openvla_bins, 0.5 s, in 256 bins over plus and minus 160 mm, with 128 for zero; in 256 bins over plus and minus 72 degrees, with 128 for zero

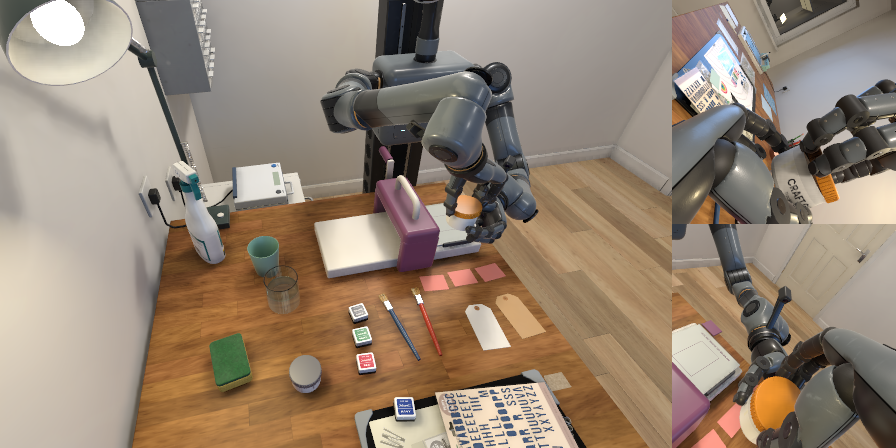R 253 -40 707, 0 70 72, 89 -32 31, 53, tips 17 11 124, 27 80 125, 6 80 125, -13 42 57. L 256 -5 736, -92 7 -37, -30 -74 60, 33, tips 18 -11 124, 26 -75 125, 6 -45 64, -14 -43 57. Camera 1446, 0 -74 -67

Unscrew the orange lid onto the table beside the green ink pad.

122 119 115 128 131 131 99 128 128 128 128 128 128 128 128 128 128 128 128 128 128 128 128 128 128 46 128 128 128 128 128 128 128 128 128 128 128 128
